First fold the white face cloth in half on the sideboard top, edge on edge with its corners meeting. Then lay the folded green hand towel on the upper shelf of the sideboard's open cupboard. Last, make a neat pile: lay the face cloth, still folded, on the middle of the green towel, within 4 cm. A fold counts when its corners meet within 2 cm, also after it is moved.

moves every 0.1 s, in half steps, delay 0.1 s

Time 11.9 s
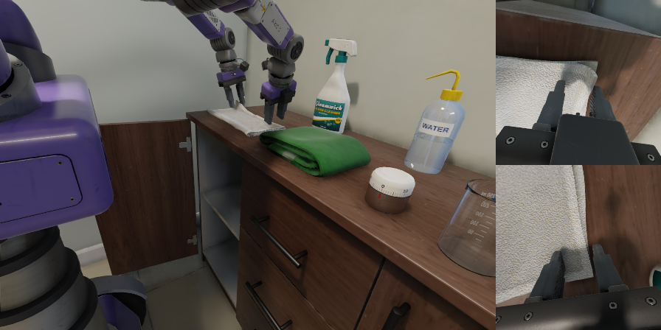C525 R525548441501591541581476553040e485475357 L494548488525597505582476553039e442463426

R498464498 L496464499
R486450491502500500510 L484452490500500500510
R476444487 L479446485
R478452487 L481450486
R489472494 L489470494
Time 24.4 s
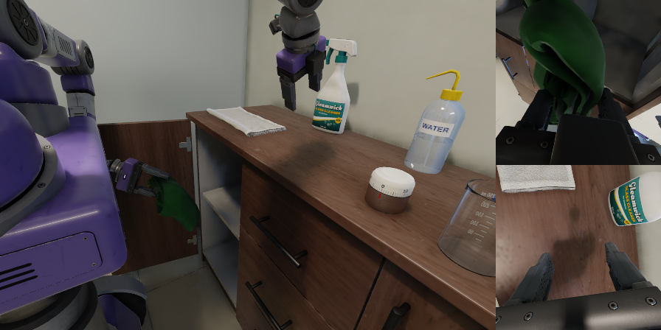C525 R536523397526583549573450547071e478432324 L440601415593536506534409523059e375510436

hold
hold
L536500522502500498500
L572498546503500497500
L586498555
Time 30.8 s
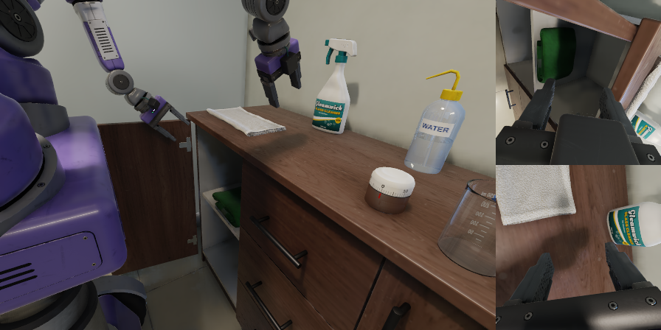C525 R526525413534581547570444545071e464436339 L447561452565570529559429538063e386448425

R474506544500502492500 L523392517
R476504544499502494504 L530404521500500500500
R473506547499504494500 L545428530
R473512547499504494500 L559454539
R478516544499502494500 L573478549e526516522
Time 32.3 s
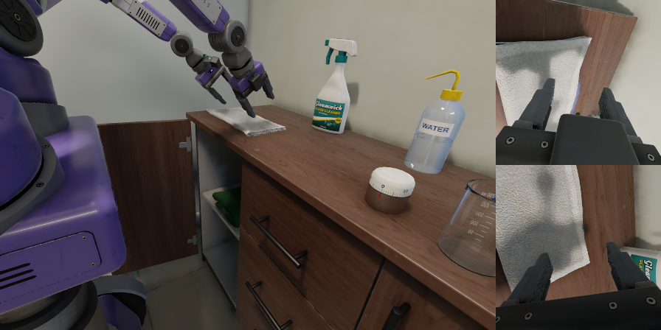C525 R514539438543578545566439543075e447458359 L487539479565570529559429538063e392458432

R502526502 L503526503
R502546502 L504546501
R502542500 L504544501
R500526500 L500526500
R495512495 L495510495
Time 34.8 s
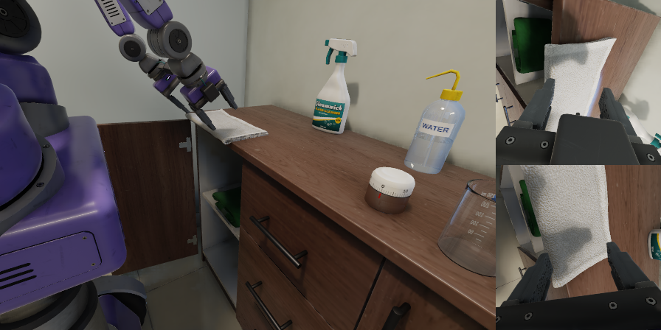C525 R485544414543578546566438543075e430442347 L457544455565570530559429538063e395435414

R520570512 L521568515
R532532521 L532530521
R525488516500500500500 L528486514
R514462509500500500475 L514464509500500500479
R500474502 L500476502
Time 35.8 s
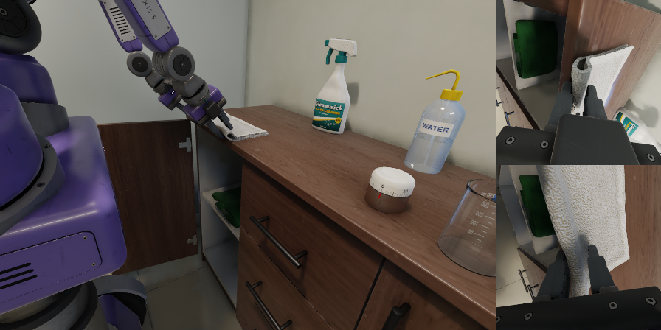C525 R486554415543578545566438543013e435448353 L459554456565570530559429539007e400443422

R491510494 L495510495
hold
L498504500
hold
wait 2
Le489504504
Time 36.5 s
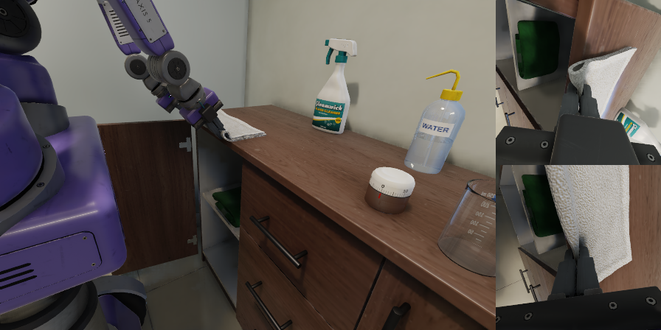C525 R485555414544577546566438543006e434448353 L459555456565570530559429538007e400444423

Le476508507
Le469510510
Le467510509
Le470512508
R498498500497500503500 L498498500497502503500e469506501
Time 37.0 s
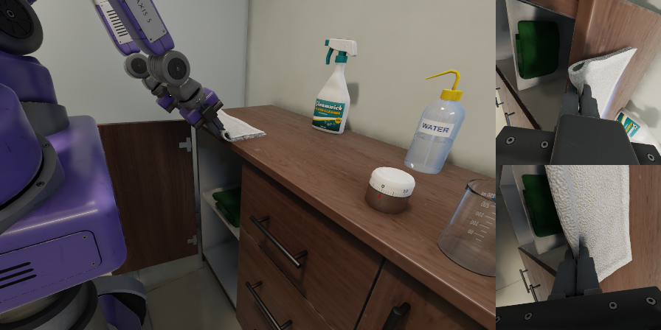C525 R485555414544577546566438543006e434448353 L459555456565570530559429539007e394446424

R493468496491500512500 L495468497488502520500e471472475
R487434493485500521500 L489436494476500536500
R481416486482500527500 L478418487475500542500
R472420480481500531500e495456458 L467420483475500542500e478456452
R466438478481502531500e508464465 L464436476476500536500e496464460
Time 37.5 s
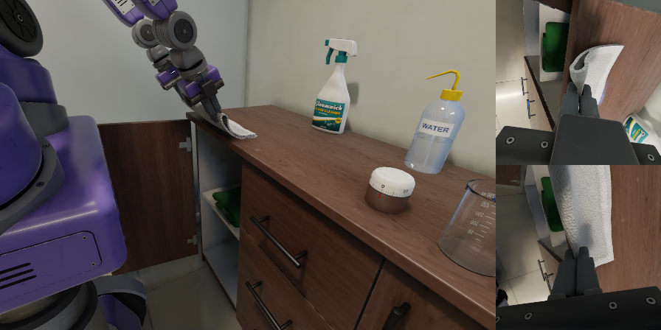C525 R480539411527590535576458550006e431438344 L454539453541590515576457549006e384435414

R466462476482502529500e511478480 L467460472479500530500e504478474
R475510482488500518500 L473512482488500520500
R487560493494500507500 L487560493
R496588499 L496588499
R500596500500500498500 L500596500501500496500
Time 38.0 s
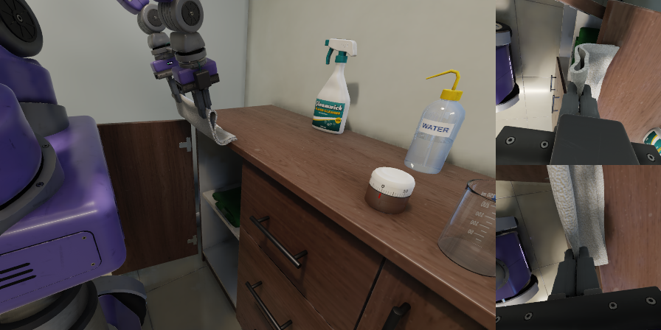C525 R475543408514596526581474552006e434438344 L449543449528596506581474553006e386435414

R500598498503498497500 L500598498503500497500
R498590500503498497500 L498590500503500497500
R500554500502500498500 L500554500
R500516500 L500516500
hold
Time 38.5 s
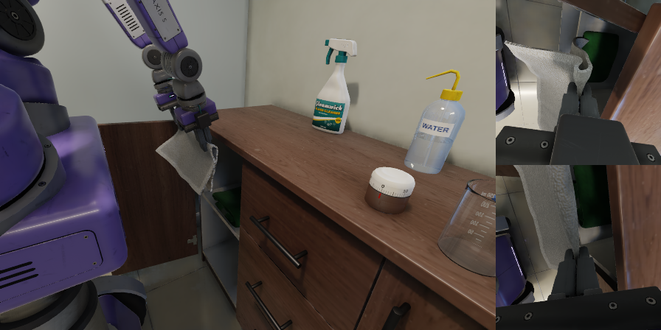C525 R475564408517595527580471552006e441448353 L449564449530595507580471552006e393446425

hold
hold
hold
hold
L498500500
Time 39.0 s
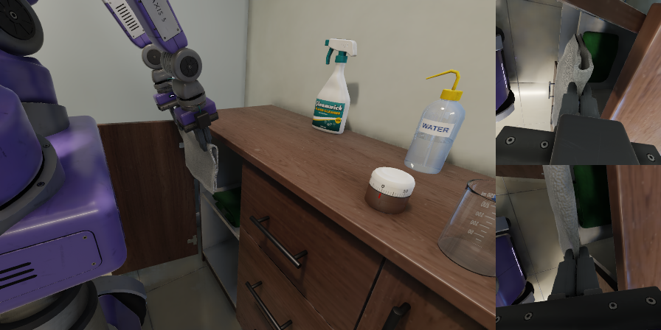C525 R475563408517595528580471552006e441448353 L449563449530595507580471552006e393446425

hold
hold
hold
hold
R500506500 L500504500e494506501
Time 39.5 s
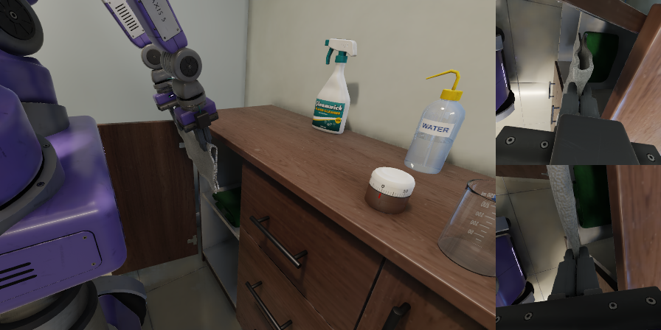C525 R475563408517595528580471552006e441448353 L449564449530595507580471552006e393446425

R500518500e498518500 L500516500e494518501
R500532500e498532500 L500532500e498534500
R500544500e502542500 L500546500e502544502
R500552500e505548503 L500552500e505546503
R500550500e503546503 L500548500e505544503
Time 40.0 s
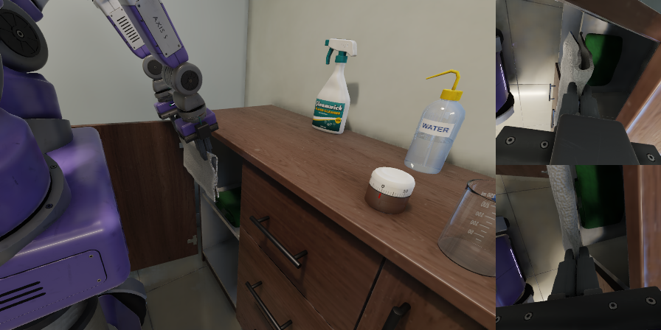C525 R475573408517595528580471552006e441458354 L449573449530595507580471552006e393456425

R500542500e500542500 L500542500e502540500
R500538500e498538498 L500538500e498540500
R500530500e495534495 L500530500e493536496
R498514500e495520495 L500516500e493520494
hold
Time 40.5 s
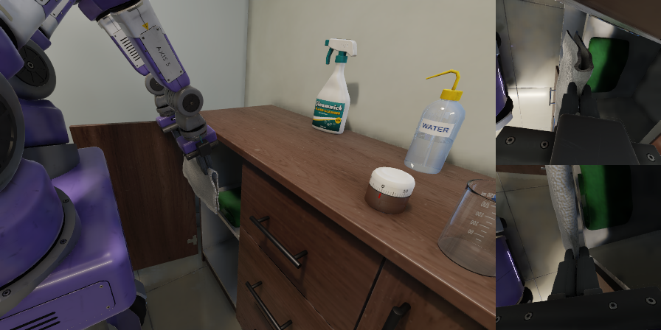C525 R475582408516595528580471552006e441467353 L449583449530595507580471552006e392466425

L500498500
R502502500
hold
hold
hold
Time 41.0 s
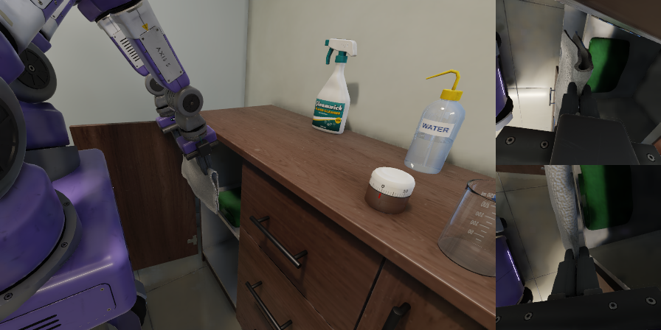C525 R475582408517595528580471552006e441467353 L449582449530595507580471552006e392465425

hold
hold
hold
hold
hold
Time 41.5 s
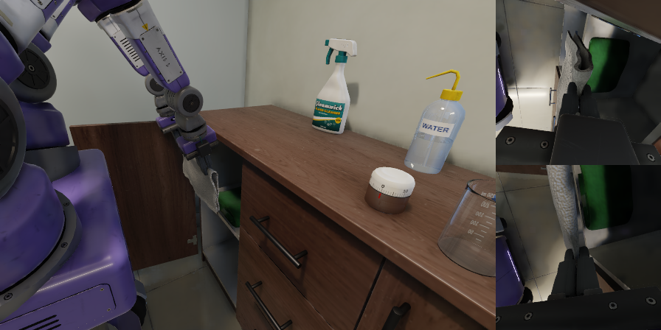C525 R475582408517595528580471552006e441467353 L449582449530595507580471552006e392466425

hold
hold
hold
hold
hold
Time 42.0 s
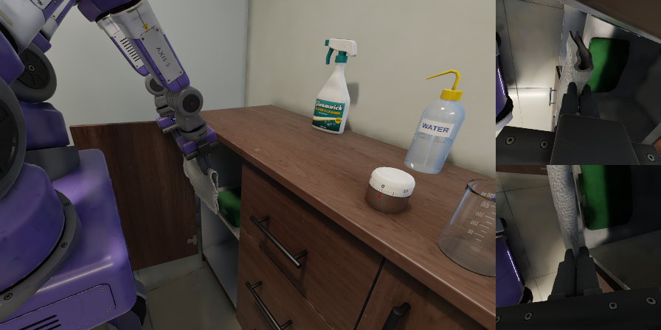C525 R475582408517595528580471552006e441467353 L449582449530595507580471552006e392466425

hold
hold
hold
hold
hold
R505526507503500495500 L505526507503500495500
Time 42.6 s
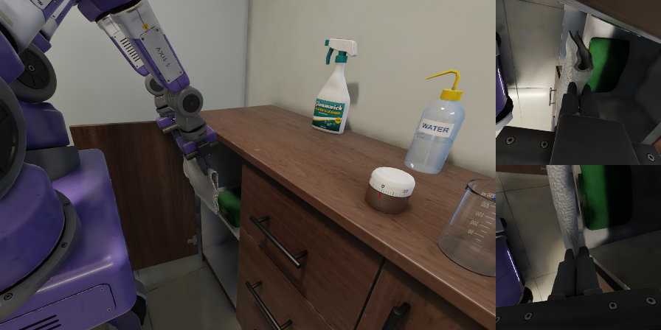C525 R475582408517595528580471552006e441467353 L449582449530595507580471552006e392466425

R515550516509500488500 L515550517509500488500
R535556528515500477500 L535558528515500477500
R552548536521500468500 L552548534521500468500e584536516
R554538536522500466500 L553536538524500466500e566546518
R552528536521500468500 L549528539521500470500e543552519
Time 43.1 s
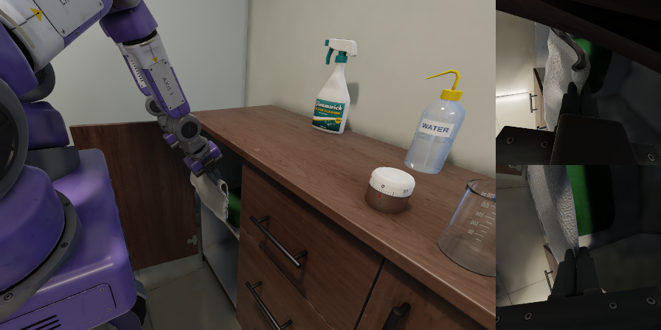C525 R485596415537584540571446546006e445480361 L459596456551584520571446546006e408476430

R552520534521500470500 L552520536521500470500e528554520
R552514534521500470500 L552512534521498470500
R552506534521500468500e488562520 L552506534521498470500
R552502534519500467500 L554504534521500468500
R552500536519500469500 L552502534519500467500
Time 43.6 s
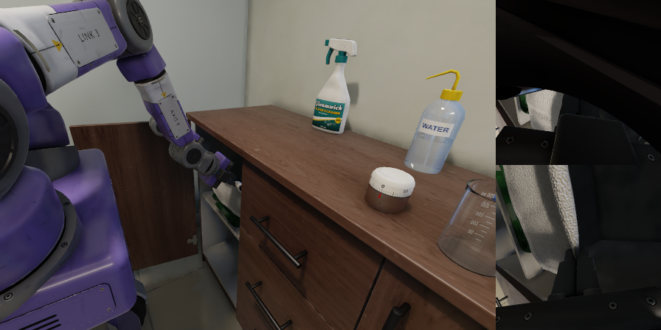C525 R498599424557563553553423534006e445493365 L472599465570563533554423534006e413488434

R552500534521500470500 L550500533519500469500
R552500532521500468500 L550500533521500470500
R551502531519500467500 L551502531521500468500
R551502531519500469500 L550502533519500467500
R550502533521500470500 L550502533519500469500
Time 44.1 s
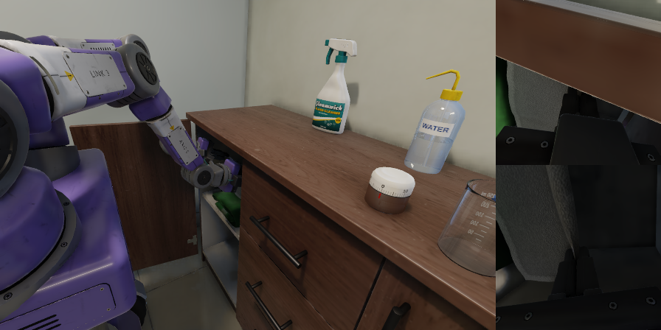C525 R513599433571533562528406518006e445513368 L486599475585533542528406518006e415507438

R548502533521498470500 L549502531519500469500
R541508527518498471500e554590477 L541506527518498471500
R516528510510500484500e554568477 L516526510
R490548490502500498500e532542482 L488550491502500498500
R464554476494500509500e503512497 L464558478494500509500
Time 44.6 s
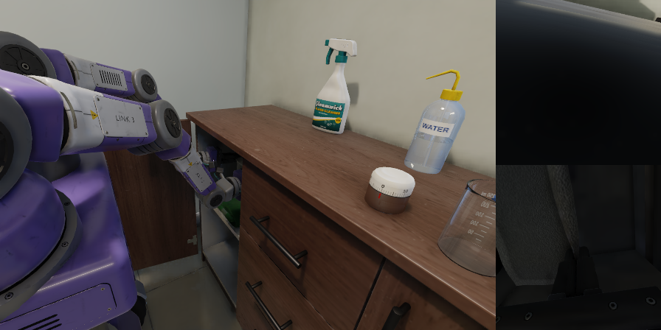C525 R521604439575508565507400505006e456536364 L495604480589508545507400505006e418529436

R451558469488500516500 L449558469488500516500
R449556469488500520500 L448556466488500520500
R451558469487500524500 L451556469487500524500
R457558472485500523500 L455556472485500523500e502490502
R460554475485500523500 L460554475485500523500e504492501
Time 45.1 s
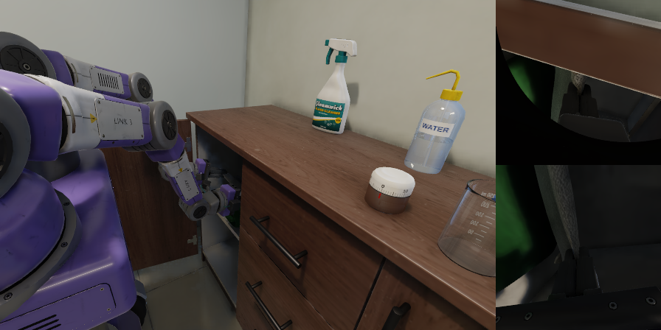C525 R509620431572528563524404515006e454536364 L482620472586528544524404515006e414531437

R468548479487500522500 L470548479488500520500
R475536484488500516510 L475538484488500516510
L488518491494500511500
R500498500497500503526 L500496500499500504526
R505488503500500502500 L505488503
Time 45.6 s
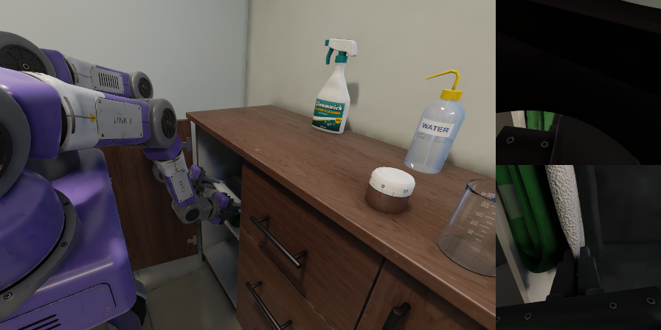C525 R502629426567543560536410524015e453534365 L476629468581543540537410524021e415530437

R505488503 L505488503
R503494503
L502498500
hold
hold
R482496488 L482496488
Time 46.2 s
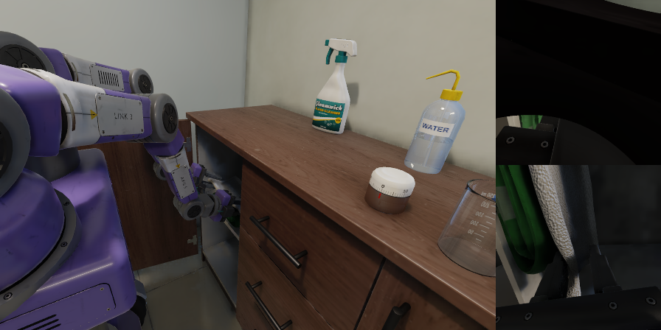C525 R503627427567543560537410524032e454532365 L476627468581543540537410524032e415528437

R462492475 L464492476
R455486472e467476509 L455486472
R455482470 L455482472
R453466469500500502500 L453466469498500502500
R451450469497500503500 L451450469497500503500
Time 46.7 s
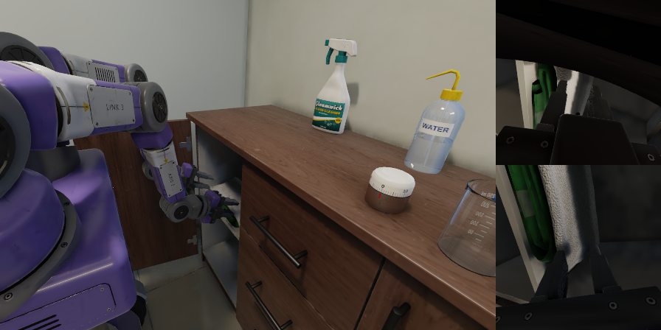C525 R494624421567543560537410524032e448526367 L468624462581543540537410524032e410524439

R449440469497500503500 L449440469497502503500
R451442469 L451442469497502503500
R469464481500500502500 L469464481
R491488494 L491488494
hold
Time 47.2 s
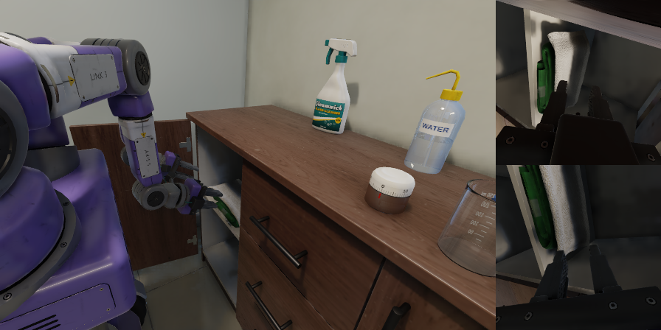C525 R482610413565546560539412525032e442509368 L455610454579547539540412526032e404509440

L502500500
hold
hold
hold
hold
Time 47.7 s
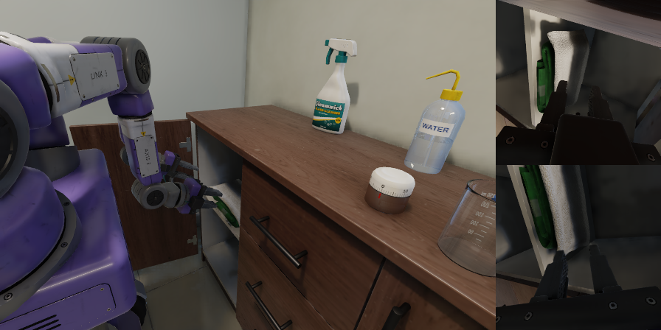C525 R482610413565546560539412525032e442509368 L455610454579547539540412526032e403509440

hold
hold
hold
hold
hold
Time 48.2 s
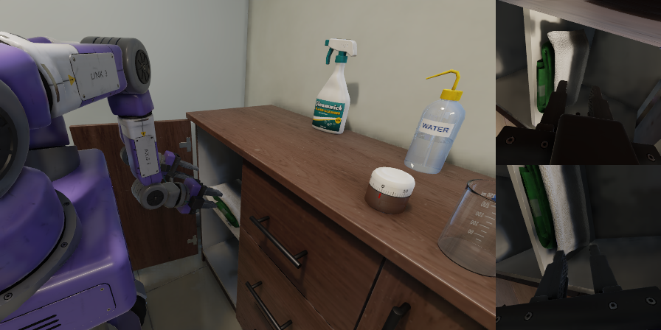C525 R482610413565546560539412525032e442509368 L455610454579547539539412526032e403509440

done
